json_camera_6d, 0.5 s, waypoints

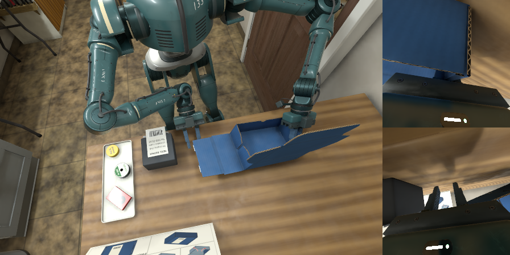R 12 65 762, 22 95 20, 97 -24 6, 32. L 393 57 736, 2 92 38, 95 -13 27, 9. Base. Camera 1544, -6 -44 -90
{"right": {"position": [0.012, 0.065, 0.762], "rotation": [-0.110, -0.180, 0.978, 0.969, -0.240, 0.065], "gripper": 0.032}, "left": {"position": [0.393, 0.057, 0.736], "rotation": [-0.302, -0.357, 0.884, 0.953, -0.130, 0.273], "gripper": 0.009}, "base": [0.000, 0.000, 0.000]}

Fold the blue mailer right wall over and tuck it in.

{"right": {"position": [0.023, 0.095, 0.729], "rotation": [-0.113, -0.195, 0.974, 0.969, -0.239, 0.064], "gripper": 0.060}, "left": {"position": [0.390, 0.058, 0.736], "rotation": [-0.259, -0.362, 0.896, 0.964, -0.161, 0.214], "gripper": 0.000}, "base": [0.000, 0.000, 0.000]}
